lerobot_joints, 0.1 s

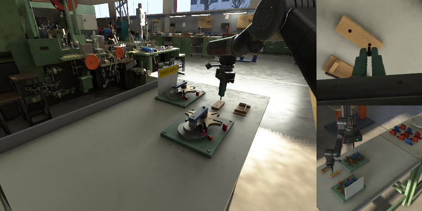R joints 22 69 30 0 80 91, 722 -332 67, 1 -1 -100, 92 -38 1, 8. Torso joints 476. Base. Camera 171 309 376, 81 -40 -43, -45 -89 -1
{"j1.pos": 21.5, "j2.pos": 69.1, "j3.pos": 29.7, "j4.pos": -0.2, "j5.pos": 80.3, "j6.pos": 91.0, "grip.pos": 7, "t1.pos": 476.2, "forward.pos": 0.0, "left.pos": 0.0, "turn_left.pos": 0.0}

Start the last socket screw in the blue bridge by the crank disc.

{"j1.pos": 21.2, "j2.pos": 64.5, "j3.pos": 33.2, "j4.pos": -0.2, "j5.pos": 79.0, "j6.pos": 89.4, "grip.pos": 0, "t1.pos": 476.3, "forward.pos": 0.1, "left.pos": 0.0, "turn_left.pos": 0.0}
